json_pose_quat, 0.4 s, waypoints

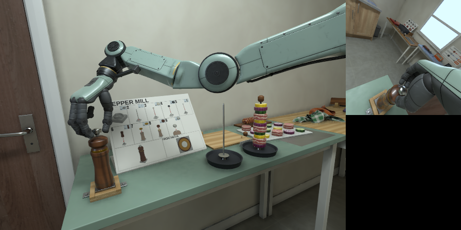R 811 135 201, 0 0 -100, 23 97 0, 33, tips 20 30 148, 31 82 150, 8 82 150, -13 48 80. Base. Camera 404 488 325, 40 -90 -19, -92 -39 -6
{"arm": {"position": [0.811, 0.135, 0.201], "rotation": [0.001, 0.116, 0.993, 0.000], "gripper": 0.033, "thumb": [0.020, 0.030, 0.148], "index": [0.031, 0.082, 0.150], "middle": [0.008, 0.082, 0.150], "ring": [-0.013, 0.048, 0.080]}, "base": [0.000, 0.000, 0.000]}

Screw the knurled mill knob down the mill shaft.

{"arm": {"gripper": 0.019, "thumb": [0.020, 0.036, 0.148], "index": [0.031, 0.074, 0.150], "middle": [0.009, 0.073, 0.150]}}
